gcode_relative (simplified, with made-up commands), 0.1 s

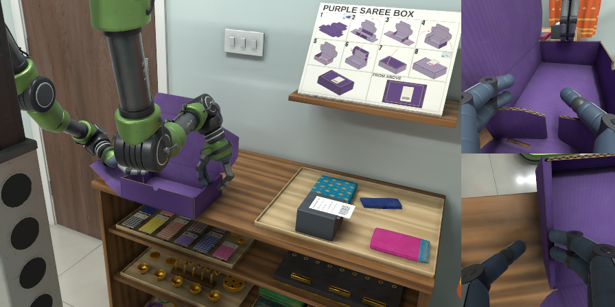R 477 -196 86, 1 12 -99, -2 99 12, 28, tips 0 -24 145, 12 21 145, -12 21 145. L 489 62 79, 32 -92 -21, -94 -29 -16, 57, tips 0 36 145, 12 -37 146, -12 -39 146. Base. Camera -563 -772 715, 82 41 -41, 46 -89 3

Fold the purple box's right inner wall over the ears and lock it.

T1 G91 G1 X0.7 Y-0.3 Z1.2 A0.0 B0.0 C0.0 S30.7
T1 M100 (index) 0.0 1.1 0.6
T1 M100 (middle) 0.0 0.6 1.1
T2 G91 G1 X-0.5 Y1.6 Z7.7 A1.9 B-0.7 C-0.6 S57.6
